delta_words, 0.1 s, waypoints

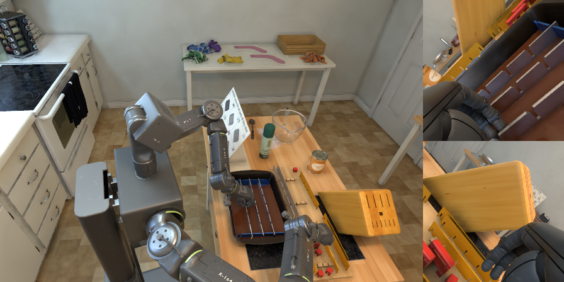R 385 831 475, 15 99 6, 92 -17 36, 13, tips 12 27 104, 20 52 105, 5 52 105, -8 33 55, -18 33 50. L 174 946 700, 10 99 5, -99 10 -14, 11, tips 12 -27 104, 20 -51 105, 5 -51 105, -8 -34 54, -18 -34 49. Base. Camera 1894, 2 64 77, 100 -3 0

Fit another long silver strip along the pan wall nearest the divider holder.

R right 0 open 1t500500499i501500500m500501500r500500499l500500499 L right 4 up 27 away 2 cw 1 close 1t500499500i500501500m500501500r500500501l501501501 B500499501
